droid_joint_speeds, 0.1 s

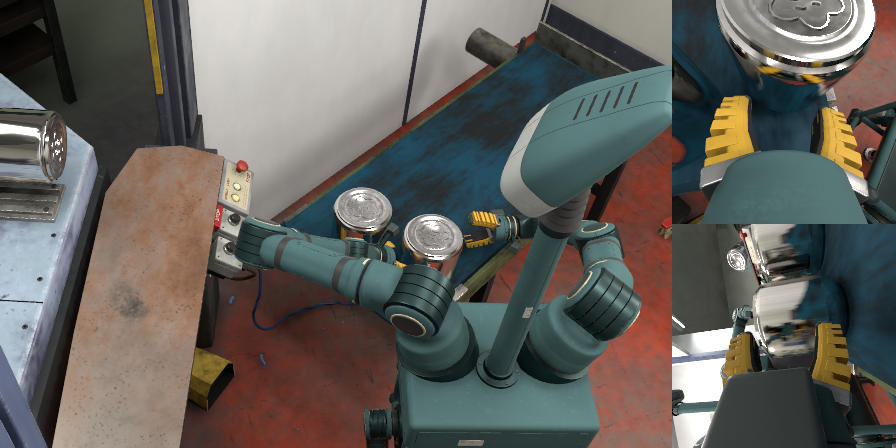R joints 34 106 36 40 17 81 -44, 582 -57 103, -11 99 1, 0 1 -100, 63. L joints 63 78 36 115 13 -4 -130, 468 144 108, 40 -67 -63, -86 -51 0, 62. Torso joints 24. Camera -855 435 1812, 65 -6 -76, -2 -100 6

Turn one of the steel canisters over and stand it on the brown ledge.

[0.02, 0.04, -0.01, 0.12, -0.01, -0.12, -0.08, 0.29, -0.14, 0.17, 0.00, -0.15, -0.02, -0.07, 0.03, 0.30, 0.000]
